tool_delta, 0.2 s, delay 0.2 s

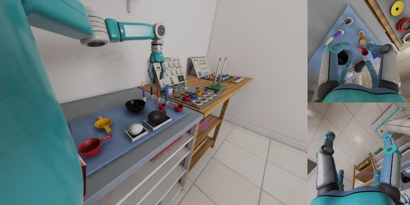R 505 -60 -174, -1 100 0, -64 0 77, 126, tips 0 -73 123, 72 0 123, 0 72 123, -72 0 123. L 16 115 597, 0 100 0, 75 0 66, 54, tips 0 33 123, 34 0 123, 0 -34 123, -34 0 123. Base. Head 50 25. Camera 291, 0 43 91, 100 0 0

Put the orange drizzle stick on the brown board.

R503500499500500500500t500500500m500500500r500500500 L500497498500500500500t500501500i501500500m500500500r501500500 B519499505
